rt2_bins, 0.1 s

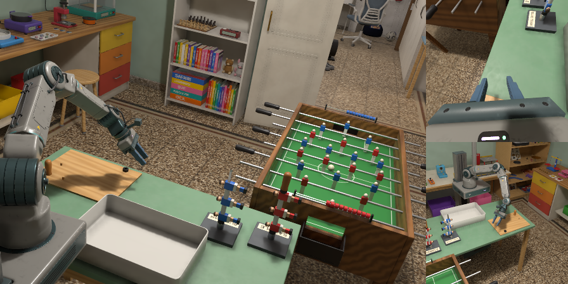R 693 -94 119, 15 -64 -75, -97 -22 0, 42. Base. Camera -711 -593 1011, 87 14 -46, 24 -96 15

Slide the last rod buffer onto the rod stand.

0 136 144 121 125 127 131 157 128 128 128
